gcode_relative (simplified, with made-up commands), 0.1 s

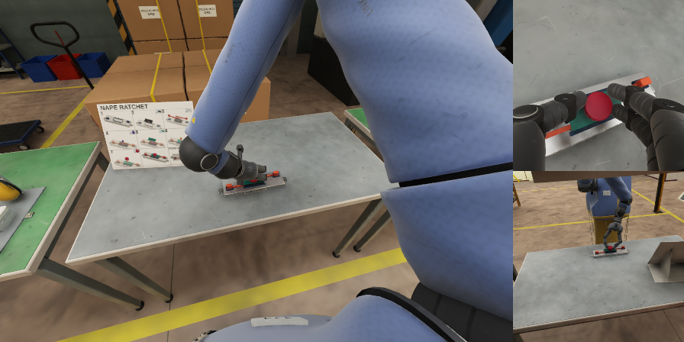R 644 -118 69, 52 -38 -77, -39 -90 19, 29, tips 0 -27 177, 15 20 177, -15 28 178. Base. Camera 135 -20 622, 68 -15 -72, -22 -98 0

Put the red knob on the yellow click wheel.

G91 G1 X0.0 Y0.0 Z0.0 A0.0 B0.0 C0.0 S32.8
M100 (thumb) 0.0 -1.3 0.0
M100 (index) 0.0 1.3 -0.1
M100 (middle) 0.0 2.2 0.0
